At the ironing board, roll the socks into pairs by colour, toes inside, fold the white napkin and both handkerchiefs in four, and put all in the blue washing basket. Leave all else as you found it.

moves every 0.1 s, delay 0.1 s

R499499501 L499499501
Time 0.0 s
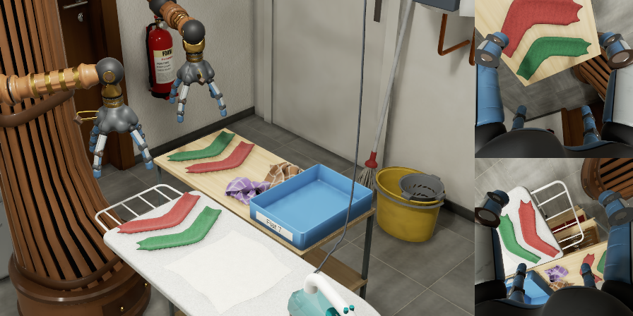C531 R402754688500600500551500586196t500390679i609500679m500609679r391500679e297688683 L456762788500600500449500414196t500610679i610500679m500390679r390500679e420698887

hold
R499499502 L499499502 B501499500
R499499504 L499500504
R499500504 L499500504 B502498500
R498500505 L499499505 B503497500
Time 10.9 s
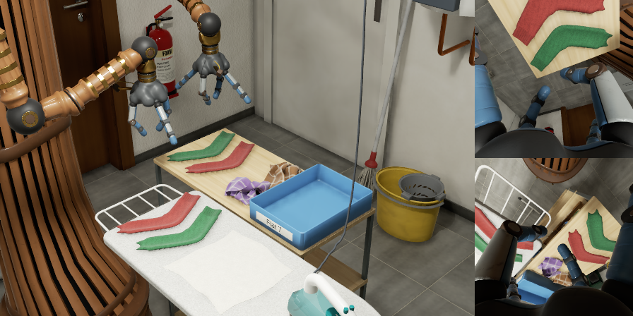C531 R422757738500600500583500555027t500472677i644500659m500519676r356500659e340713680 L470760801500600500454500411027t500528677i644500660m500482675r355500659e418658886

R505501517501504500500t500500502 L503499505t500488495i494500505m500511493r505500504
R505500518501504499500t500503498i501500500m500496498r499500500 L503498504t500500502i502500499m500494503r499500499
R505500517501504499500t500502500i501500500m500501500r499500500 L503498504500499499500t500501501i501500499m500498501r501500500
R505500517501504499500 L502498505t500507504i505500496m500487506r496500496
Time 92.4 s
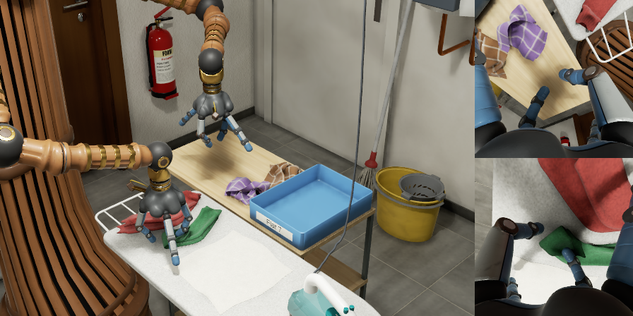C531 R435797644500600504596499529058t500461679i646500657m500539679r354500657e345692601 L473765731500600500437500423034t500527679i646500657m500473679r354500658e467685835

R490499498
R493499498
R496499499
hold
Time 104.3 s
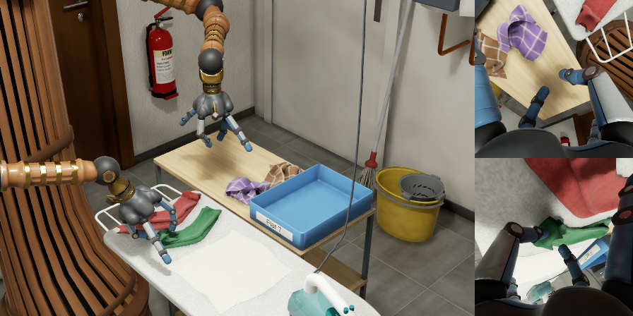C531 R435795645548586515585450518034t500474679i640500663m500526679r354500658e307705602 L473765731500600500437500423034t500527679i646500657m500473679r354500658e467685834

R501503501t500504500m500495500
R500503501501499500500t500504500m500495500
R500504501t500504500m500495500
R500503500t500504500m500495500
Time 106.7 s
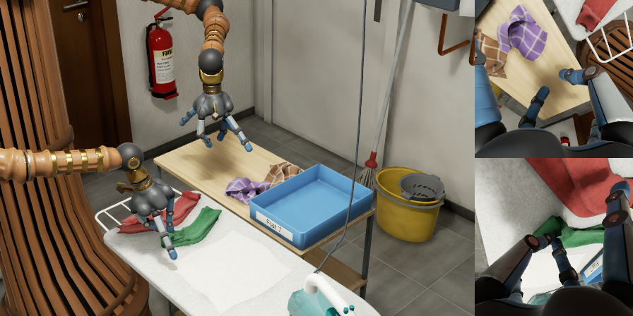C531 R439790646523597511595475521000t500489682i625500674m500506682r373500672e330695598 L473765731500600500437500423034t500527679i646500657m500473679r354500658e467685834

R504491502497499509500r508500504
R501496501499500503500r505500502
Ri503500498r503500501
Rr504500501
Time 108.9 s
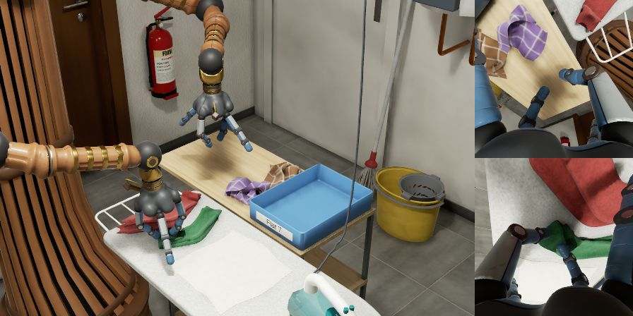C531 R436797645508599508597490521027t500477679i641500662m500523679r354500658e339694600 L473765731500600500437500423034t500527679i646500657m500473679r354500658e467685834

R499508500i503500497
R499505501i503500497
R499503501i503500497
Ri503500497
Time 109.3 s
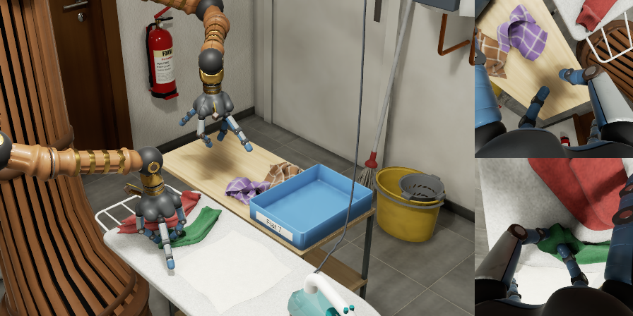C531 R436800645508599508597491521026t500477679i640500663m500522679r354500658e339695601 L473765731500600500437500423034t500527679i646500657m500473679r354500658e467685834

Ri503500497
Ri503500497m500501500
hold
Rt500502500i508500493m500498500
Rt500504500m500496500
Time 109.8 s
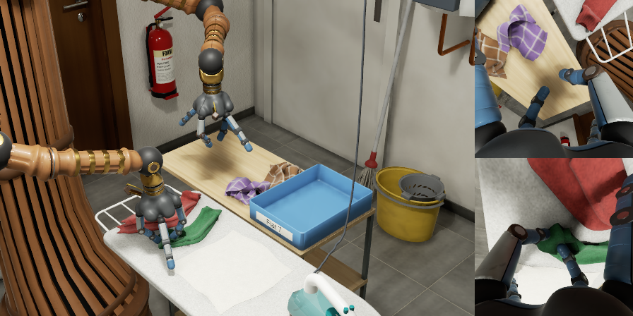C531 R436800645508599507597490521025t500478678i638500665m500523678r354500658e339695601 L473765731500600500437500423034t500527679i646500657m500473679r354500658e467685834

R499502500
R500502501t500504500m500495500
R501502501500500500500t500504500m500501500
R501502501500500499500t500504500
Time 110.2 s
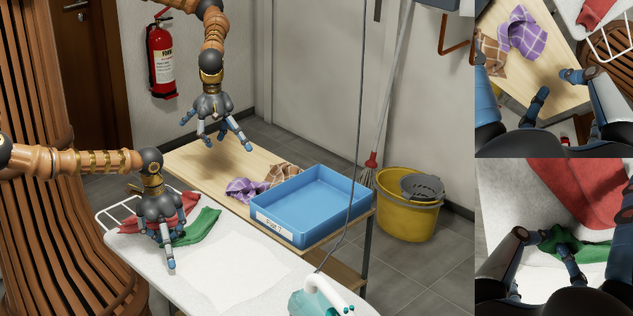C531 R437800645509599508597490521017t500483679i643500660m500519678r354500658e340696601 L473765731500600500437500423034t500527679i646500657m500473679r354500658e467685834

R501502501t500504500
R502501501500500499500t500504500
R503501501500500498500t500504500
R503501501t500504500
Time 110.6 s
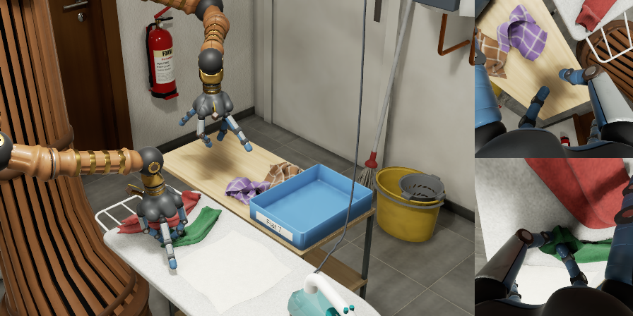C531 R438800645510599508597488521012t500488678i643500660m500519677r354500658e340696601 L473765731500600500437500423034t500527679i646500657m500473679r354500658e467685834

R502501501t500504500
Rt500504500
Rt500504500
Rt500504500
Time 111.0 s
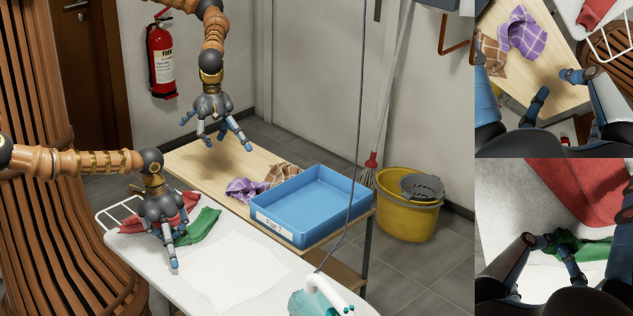C531 R439800646511599507597488521007t500492679i643500660m500519677r354500658e340696602 L473765731500600500437500423034t500527679i646500657m500473679r354500658e467685834

Rt500505501
Rt500505501
Rt500509495i501500499m500489495r502500502
R501500501500500501500t500516487i498500502m500476486r506500505
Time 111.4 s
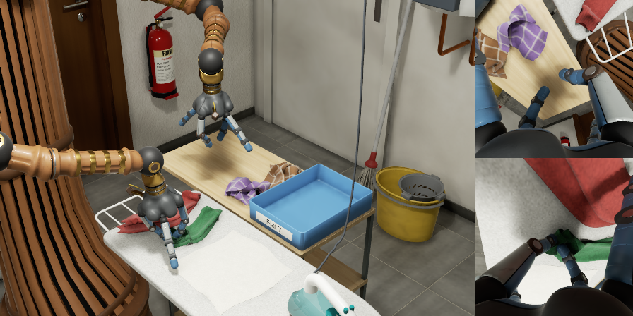C531 R439800646511599507597488521004t500497680i643500660m500520678r354500658e340696601 L473765731500600500437500423034t500527679i646500657m500473679r354500658e467685834

R501497501500500502500t500522481i494500505m500466478r508500506
R500493501499500504500t500523483i492500506r508500506
R500489500498500506500t500523484i491500506r508500506
R502488501498500507500i493500505r508500506
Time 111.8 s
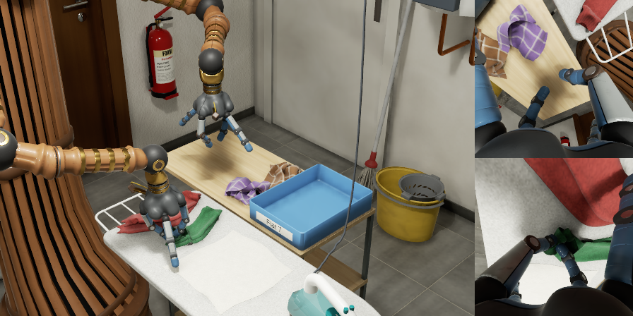C531 R439797646505600506598494521001t500496678i634500667m501517676r363500665e344694602 L473765731500600500437500423034t500527679i646500657m500473679r354500658e467685834

R503487502498499508500i492500505r508500505
R503487501498499510500i492500505r508500505
R503488501498499510500r508500505
R501493501499500507500i494500503r508500505
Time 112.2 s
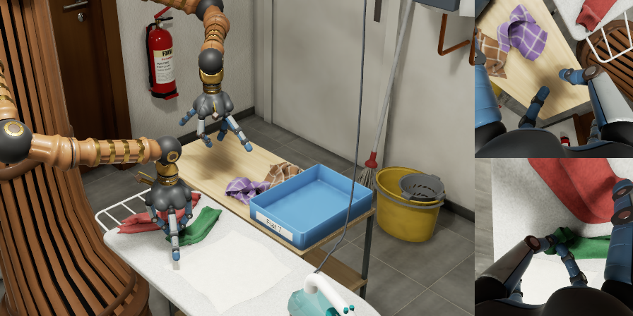C531 R440792646491600504597508523001t500496678i625500673m500516676r373500672e355690604 L473765731500600500437500423034t500527679i646500657m500473679r354500658e467685834

R500497500i495500502r509500505
R499499500499500500500i495500502r506500503
Ri495500502
Ri495500502r503500501
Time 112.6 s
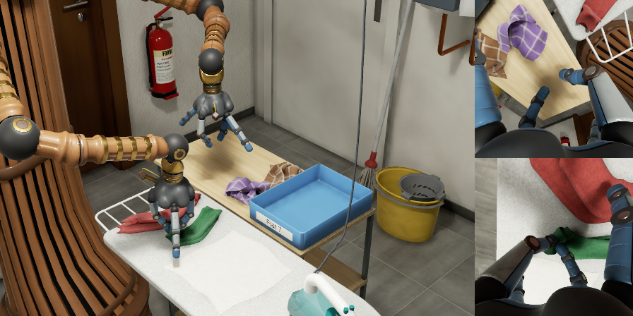C531 R440792646489599503597510522001t500496678i619500675m500516676r381500676e357689605 L473765731500600500437500423034t500527679i646500657m500473679r354500658e467685835

hold
Rr503500501
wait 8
R499499501500500501500
R500498501499499503500
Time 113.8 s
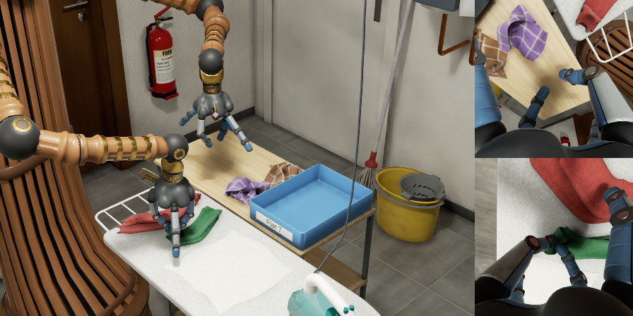C531 R440792646488599503597511522001t500496678i616500677m500516676r385500677e357689605 L473765731500600500437500423034t500527679i646500657m500473679r354500658e467685835

R503497501498498507500e524493510
R505497502497498510500
R507498504496497512500
R507498504495496513500
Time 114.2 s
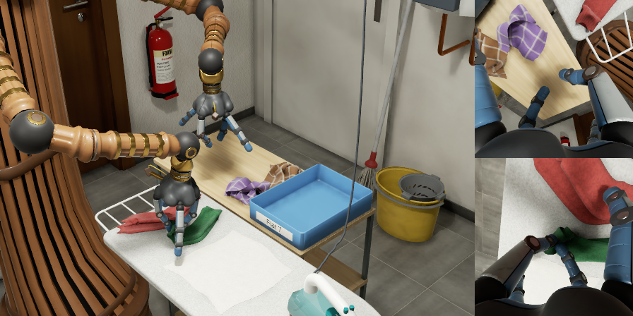C531 R442791647475597498594525525001t500496679i616500677m500516676r385500677e369686611 L473765731500600500437500423034t500527679i646500657m500473679r354500658e467685834

R508498504495496513500
R508498504495497514500t500524483
R509500504495498514500m500471481
R510501504495498513500
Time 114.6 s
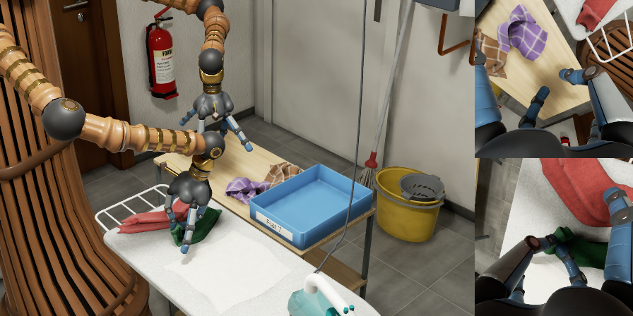C531 R446790648455589491585546527001t500495679i616500677m500516676r385500677e386686625 L473765731500600500437500423034t500527679i646500657m500473679r354500658e467685835

R509502504495499513500
R508503504496499512500
R507503503496499509500
R504502502497499506500
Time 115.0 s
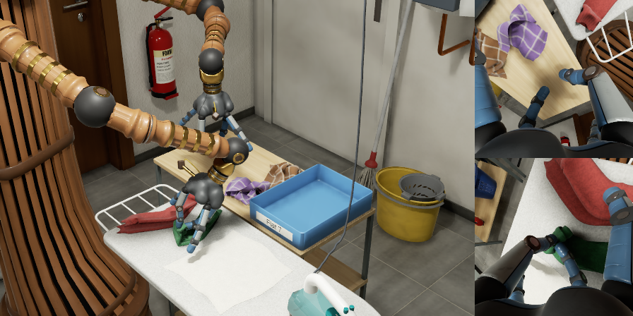C531 R450791650439578486574562525000t500495679i616500677m500515676r385500677e400688647 L473765731500600500437500423034t500527679i646500657m500473679r354500658e467685835

R502502501498499505500
R502503500498499504500
R502501501498499503500
R499499501498500502500e511509561
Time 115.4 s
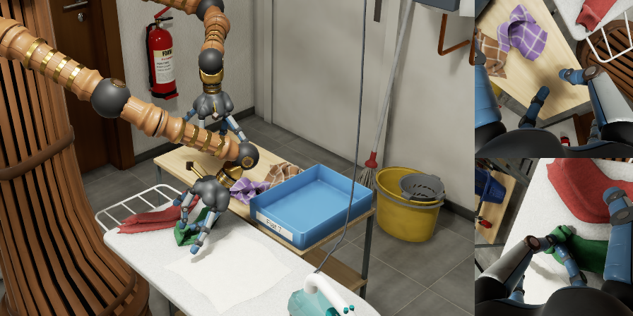C531 R452793650434573484569568524000t500495679i616500677m500515676r385500677e406691665 L473765731500600500437500423034t500527679i646500657m500473679r354500658e467685834

Re507509554
R495498501
hold
R494497499499499500500
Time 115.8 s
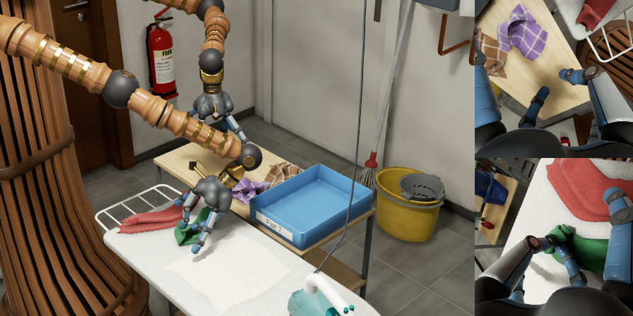C531 R453793650433573484569569523000t500495679i616500677m500515676r385500677e408693680 L473765731500600500437500423034t500527679i646500657m500473679r354500658e467685834

hold
hold
hold
R497499501500500498500e498496474
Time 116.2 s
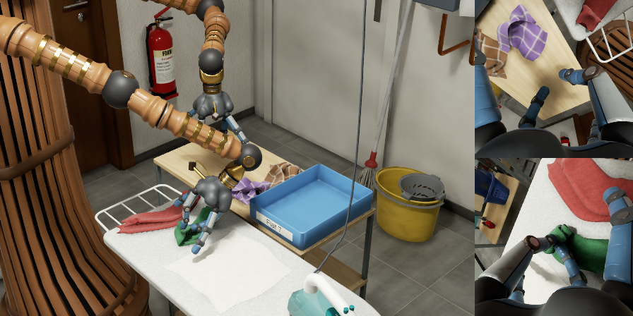C531 R453793650433572483569569523000t500495679i616500677m500515676r385500677e408693680 L473765731500600500437500423034t500527679i646500657m500473679r354500658e467685834

R497499502501499497500e495491450
R497498501502499495500e493490449
R499499501503499493500
R501500502503499492500
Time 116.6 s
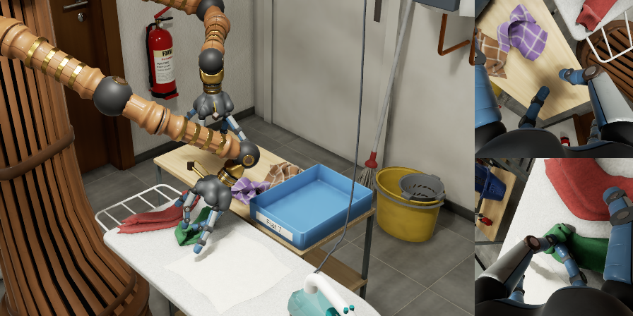C531 R454794651439577482573564526000t500495679i616500677m500515676r385500677e404689658 L473765731500600500437500423034t500527679i646500657m500473679r354500658e467685834

R502500504503499492500
R502500504503500494500
R501500502502500496500
R499500500502500498500
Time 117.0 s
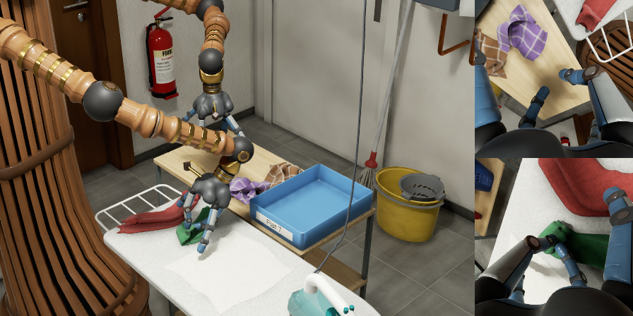C531 R456794652446583484578556528001t500495679i616500677m500515676r385500677e401687649 L473765731500600500437500423034t500527679i646500657m500473679r354500658e467685835

R498499499
hold
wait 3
R497499500
R496498499
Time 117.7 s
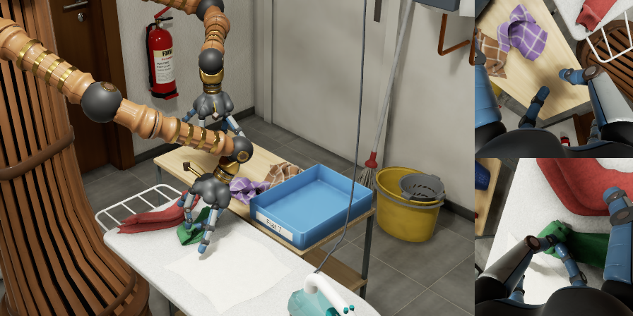C531 R456794652447583485578555529001t500495679i616500677m500516676r385500677e401687648 L473765731500600500437500423034t500527679i646500657m500473679r354500658e467685835

hold
hold
R498499500
hold
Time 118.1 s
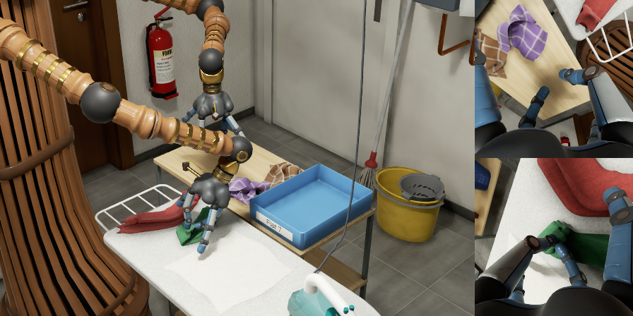C531 R455794652447583485578555529001t500495679i616500677m500515676r385500677e401687647 L473765731500600500437500423034t500527679i646500657m500473679r354500658e467685834

R498499500500500499500t500521485i502500499m500474483r497500499
R498498500500500498500t500503493i513500494m500490492r486500493
R498496499501500496500t500479501i522500487m500510500r479500487
R497495499502500494500t500473501i522500486m500520503r478500486
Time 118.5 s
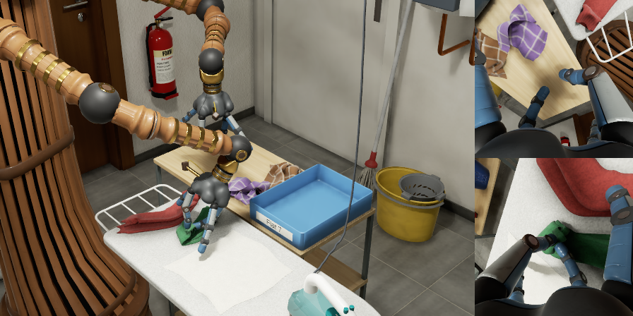C531 R455794652449585485580553529004t500491677i627500672m500514674r373500672e399686643 L473765731500600500437500423034t500527679i646500657m500473679r354500658e467685834

R497494499504501492500t500477501i516500489m500524506r484500489
R496494499504501490500t500485500i511500491m500514504r489500492
R496494498504501488500t500494500i507500495r493500494
R496494499505501488500
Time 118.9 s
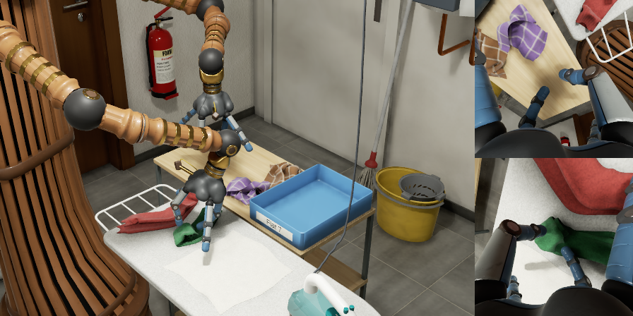C531 R455792652462592490587539531051t500465679i643500660m500535679r356500659e390684629 L473765731500600500437500423034t500527679i646500657m500473679r354500658e467685835

R496494499505500488500i503500497m500499500r498500498
R496495499505500489500
R496496499505501489500t500501500
R496496499504501490500
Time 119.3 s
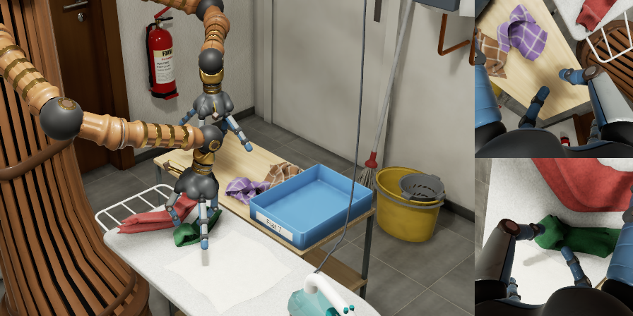C531 R454790652479598496592521532051t500465679i646500657m500535679r354500657e378684616 L473765731500600500437500423034t500527679i646500657m500473679r354500658e467685835

R496497499503500492500
R497498500502500495500
R498499500502501497500e496498496
hold
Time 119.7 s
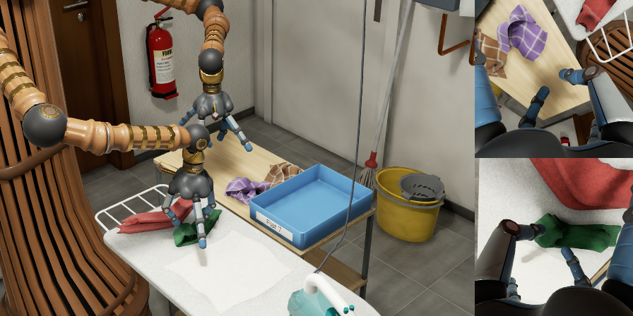C531 R454789652488599500594511532050t500465679i646500657m500535679r354500657e372684612 L473765731500600500437500423034t500527679i646500657m500473679r354500658e467685835

R499499499500500500500
hold
hold
R498499500 L498499500
R497499502 L497499502 B502499500
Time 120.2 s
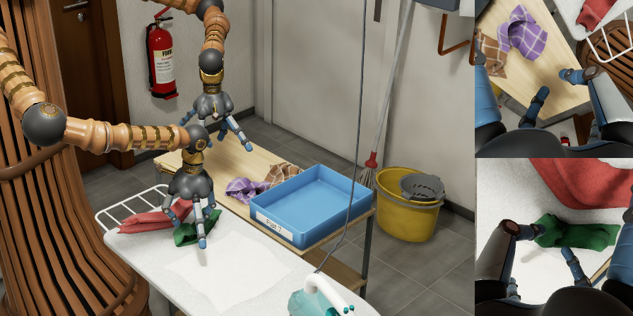C531 R454789652488599500594511532050t500465679i646500657m500535679r354500657e372684611 L473765731500600500437500423034t500527679i646500657m500473679r354500658e467685835

R495500504 L495499504 B504498500
R494500505 L494499505 B507498500
R493500505 L493500506 B509497500
R492500507 L492500507 B511497500
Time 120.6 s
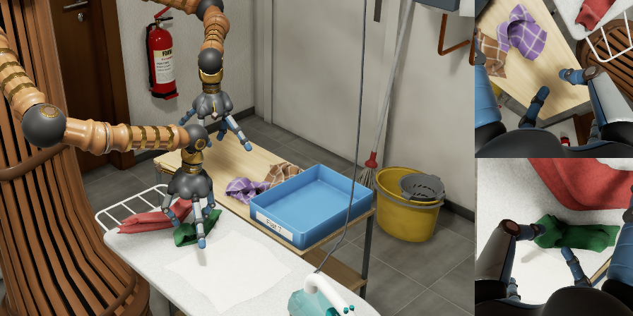C531 R454789652488599499594511532050t500465679i646500657m500535679r354500657e373685609 L473765731500600500437500423034t500527679i646500657m500473679r354500658e468686835

R490500509 L491499508 B512496501
R489499510 L490499510 B513496501
R489499511 L489499511e497498508 B513495500
R489499511 L489499511 B514495500
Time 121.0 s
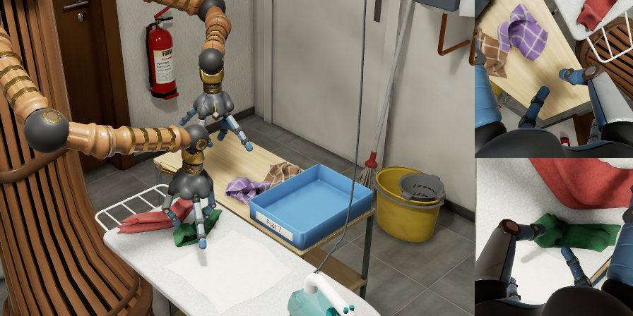C531 R454789652488599499594511532050t500465679i646500657m500535679r354500657e376686604 L473765731500600500437500423034t500527679i646500657m500473679r354500658e470686835

R490499511 L489499510 B514495500
R491499510 L490499509 B514495500
R491499509 L491499510 B513496500
R491499508 L491499509 B511496500
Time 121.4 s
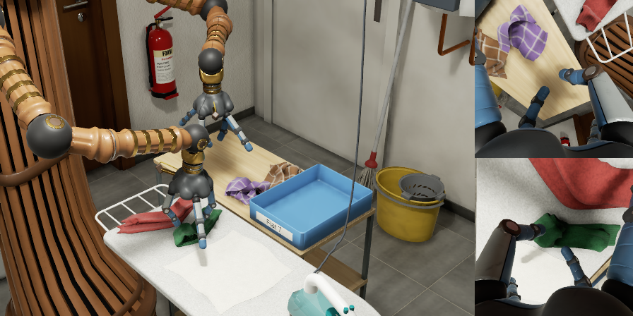C531 R454789652488599499594511532050t500465679i646500657m500535679r354500657e379687599 L473765731500600500437500423034t500527679i646500657m500473679r354500658e471686835

R491499508 L492500508 B510497500
R492499507 L492499506 B508497501
R495500504 L495499504 B506498500
R496500503 L496499503 B504499500
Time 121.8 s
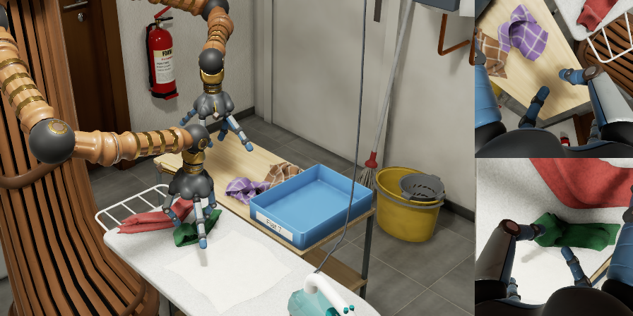C531 R455789652488599499594511532050t500465679i646500657m500535679r354500657e380688596 L473765731500600500437500422034t500527679i646500657m500473679r354500658e472686835

L497499501
hold
hold
hold
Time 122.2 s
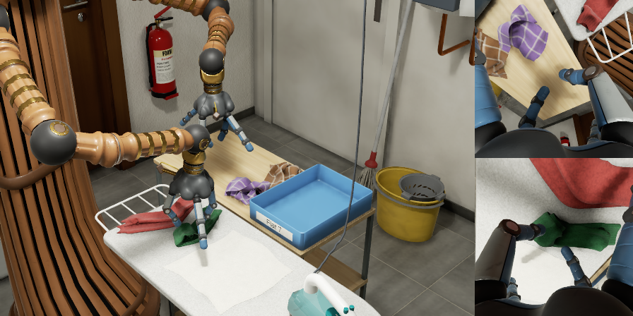C531 R455789652488599499594511532050t500465679i646500657m500535679r354500657e381688596 L473765731500600500437500422034t500527679i646500657m500473679r354500658e472686835

hold
hold
R498499499
R496499498500499499500
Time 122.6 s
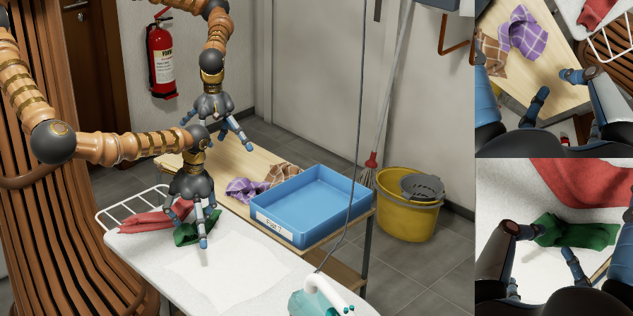C531 R454789652488599500594512532050t500465679i646500657m500535679r354500657e381688595 L473765731500600500437500422034t500527679i646500657m500473679r354500658e472686835

R494500497501499498500
R492500497501498498500
R491501496501498497500
R491502496501498497500
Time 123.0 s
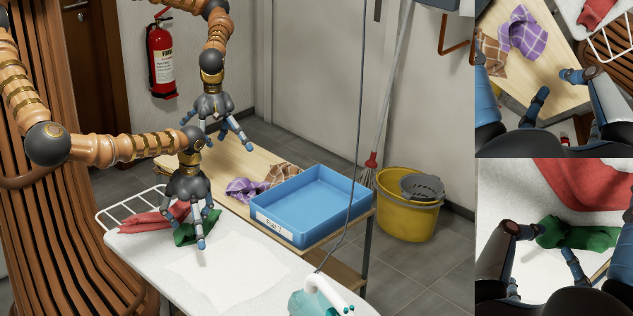C531 R452790650491600500593508535050t500465679i646500657m500535679r354500657e376688593 L473765731500600500437500422034t500527679i646500657m500473679r354500658e472686835

R492502496501497497500
R494503497501497497500
R496504498501499497500
R497505499501500498500
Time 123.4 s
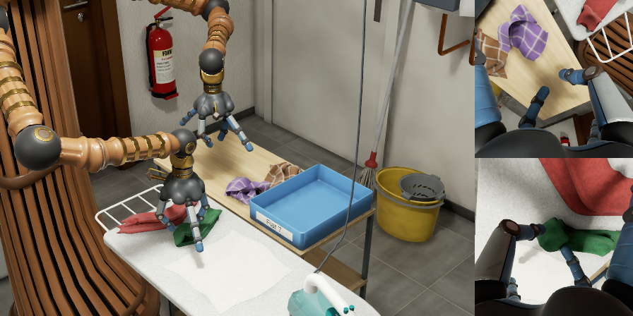C531 R450792649496600502592503538050t500465679i646500657m500535679r354500657e371689591 L473765731500600500437500422034t500527679i646500657m500473679r354500658e472686835

R497506500501500498500
R498507500501500498500
R497508499501500498500
R497508499501500498500
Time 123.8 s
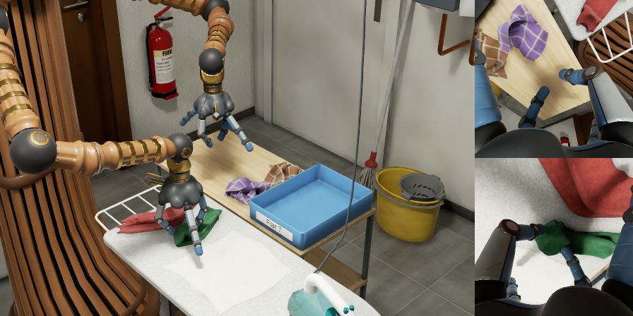C531 R449795649498600503592500538050t500466679i646500657m500535679r354500657e369691590 L473765731500600500437500422034t500527679i646500657m500473679r354500658e472686835

R497507499501500497500
R497507499502500496500
R497506499502500496500
R497505499501500497500
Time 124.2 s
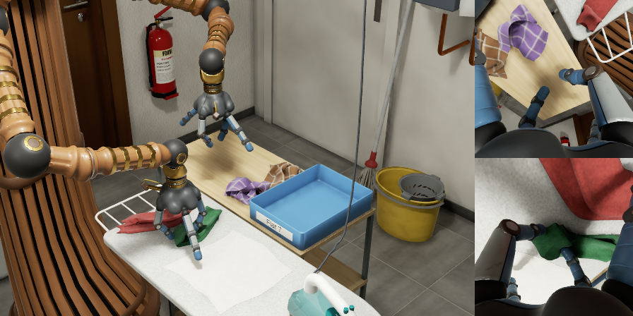C531 R449798649503600505592495538050t500466679i646500657m500535679r354500657e364694590 L473765731500600500437500422034t500527679i646500657m500473679r354500658e472686835

R498504500
R498502500500500499500
Re501498499
hold
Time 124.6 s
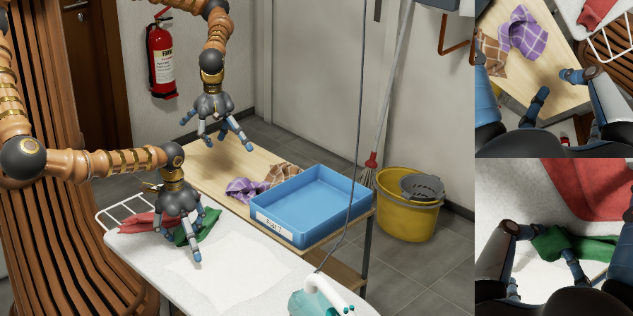C531 R448799649505600506592493538050t500466679i646500657m500534679r354500657e363694589 L473765731500600500437500422034t500527679i646500657m500473679r354500658e472686835

hold
R500500500t500503500m500497500
R502499501t500505500m500495500
R505498502t500505500m500495500
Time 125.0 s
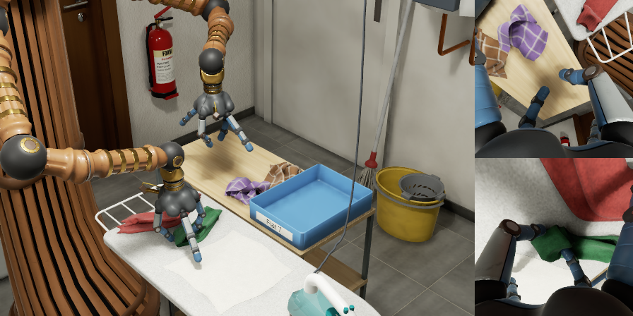C531 R449799649505600506592493538045t500468679i646500657m500532679r354500657e364694590 L473765731500600500437500422034t500527679i646500657m500473679r354500658e472686835

R506497503500500501500t500505500m500495500
R505494503t500505498i499500501m500493497r501500501
R504491503t500513494i494500505m500481491r506500505
R502488501500500498500t500519490i493500506m500474485r507500506
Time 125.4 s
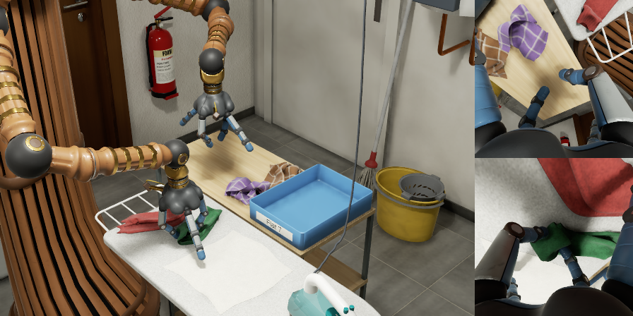C531 R452797650504600506592494538027t500476677i645500659m500523676r355500659e367693591 L473765731500600500437500422034t500527679i646500657m500473679r354500658e472686835

R500487500501500497500t500513494i492500506m500482491r508500506
R498489499501500497500t500504499i492500506m500495498r508500506
R497492500501500498500t500499501i492500506m500502502r508500506
R493495498501500499500t500497502i492500505m500504503r508500505
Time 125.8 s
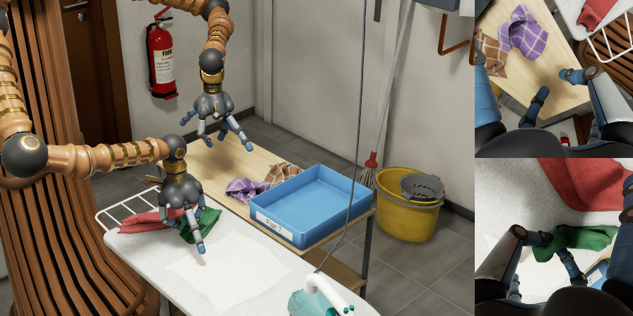C531 R452792650508599507592490538008t500484674i635500666m500512671r365500666e364692589 L473765731500600500437500422034t500527679i646500657m500473679r354500658e472686835

R489498496t500497502i492500505m500505504r508500505
R491502497500500502500t500497502i492500505m500505504r508500505
R495504498499500504500t500497502i493500504m500505503r507500504
R498504499498500503500t500498502i499500500m500504503r501500500
